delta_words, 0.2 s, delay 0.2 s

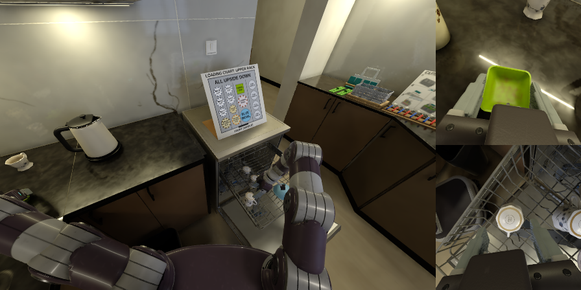R 221 782 441, -41 91 -4, 17 12 98, 69. L -853 584 291, -61 62 48, 62 0 78, 71. Base. Head 0 43. Camera 1464, 0 68 73, 100 0 0

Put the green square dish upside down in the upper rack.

R right 1 up 5 L right 5 up 3 near 4 tipaway 0 close 10
